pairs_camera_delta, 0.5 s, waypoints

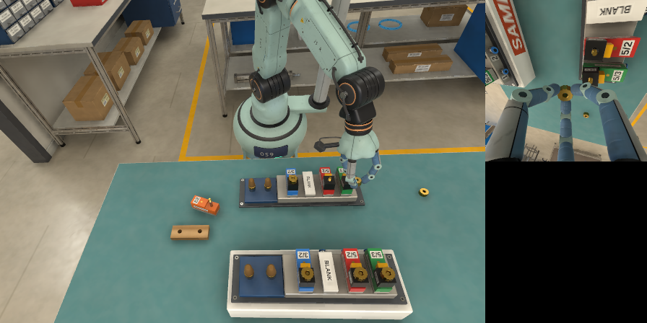R 300 46 739, 20 81 55, 57 -56 60, 20, tips 0 -19 146, 15 8 146, -15 8 147. Base. Camera 758, -8 -65 -76

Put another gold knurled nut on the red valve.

position x=-45 y=-27 z=+33 rotation rx=+11.1 ry=-20.5 rz=-9.7 grip=-15 thumb thumb_x=+0 thumb_y=+7 thumb_z=-3 index index_x=-9 index_y=-5 index_z=-4 middle middle_x=+10 middle_y=-8 middle_z=-5
